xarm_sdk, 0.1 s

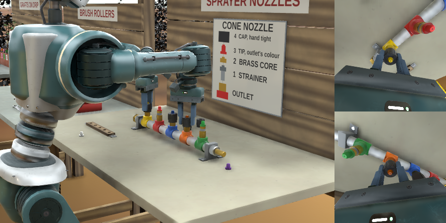R 508 44 98, 0 0 -100, -62 79 0, 32. L 509 330 99, 0 0 -100, -83 -56 0, 32. Base. Camera -441 -1351 499, 52 83 -21, 85 -53 0
right.set_servo_cartesian([508.2, 44.0, 98.2, -179.9, 0.1, -141.8])
right.set_gripper_position(248)
left.set_servo_cartesian([509.3, 330.4, 98.9, 179.9, 0.0, -56.1])
left.set_gripper_position(249)
base.move(0.0, 0.0, 0.0)

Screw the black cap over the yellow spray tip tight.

right.set_servo_cartesian([510.2, 45.0, 98.2, -180.1, 0.5, -169.2])
right.set_gripper_position(0)
left.set_servo_cartesian([510.3, 328.5, 98.9, 180.6, -0.1, -83.7])
left.set_gripper_position(0)
base.move(-0.1, 0.0, 0.0)
